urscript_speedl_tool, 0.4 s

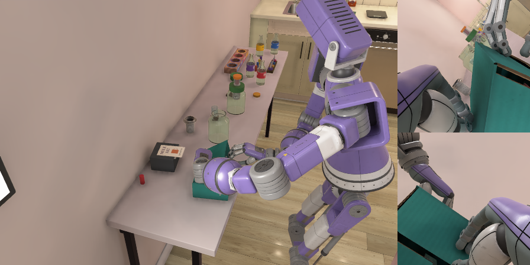R 126 913 1109, -79 60 14, -59 -80 11, 16, tips 15 31 124, 21 61 125, 4 63 125, -12 63 122. L -5 908 1075, -21 86 46, -20 42 -89, 0, tips 14 -42 124, 21 -52 126, 4 -52 125, -13 -51 122. Base. Camera 1023, -1 57 82, 100 2 0

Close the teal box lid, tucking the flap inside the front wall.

speedl(in_tool([0.001, -0.008, 0.003, 0.00, 0.00, -0.01]), a=5) # right
rq_move(202) # right
set_thumb([0.000, 0.000, 0.000]) # right
set_index([0.003, 0.006, 0.001]) # right
set_middle([0.000, 0.000, 0.000]) # right
set_ring([0.000, 0.000, 0.000]) # right
speedl(in_tool([0.003, 0.001, 0.002, 0.00, 0.00, 0.00]), a=5) # left
rq_move(255) # left
set_thumb([0.000, 0.000, 0.000]) # left
set_index([0.000, 0.000, 0.000]) # left
set_middle([0.000, 0.000, 0.000]) # left
set_ring([0.000, 0.000, 0.000]) # left
set_base([0.000, 0.000, 0.000])
